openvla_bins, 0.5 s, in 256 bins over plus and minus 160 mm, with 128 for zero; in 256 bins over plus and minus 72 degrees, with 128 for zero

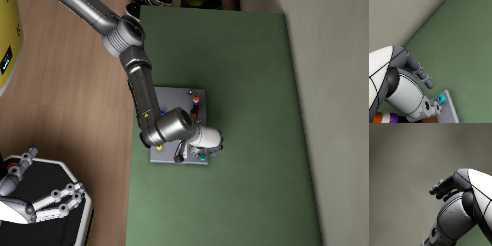R -241 85 1015, 64 -63 44, 77 57 -29, 104, tips 9 -10 133, 25 112 135, 7 113 135, -11 113 131. L 62 95 1675, -11 40 91, -99 5 -14, 15, tips 15 -29 134, 16 -73 136, 7 -47 80, -11 -44 71. Base. Camera 1444, 9 -59 -80

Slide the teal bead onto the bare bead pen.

128 128 128 128 128 128 255 128 128 128 128 128 128 128 128 128 128 128 128 126 132 136 128 128 128 36 128 128 128 128 128 128 128 128 128 128 128 128 128 128 128
